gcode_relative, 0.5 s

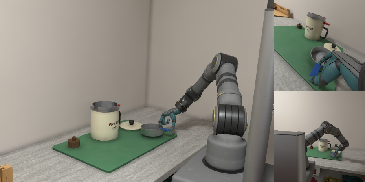R 422 -278 54, -9 41 -91, 100 7 -7, 26, tips 13 12 104, 13 65 105, 5 37 55. Base. Camera -180 993 560, 51 -83 -23, -85 -53 4

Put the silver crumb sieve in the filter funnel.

G91 G1 X19.8 Y19.9 Z83.6 A0.4 B0.5 C-17.8 S11.3
M100 (middle) 0.0 1.0 -1.5
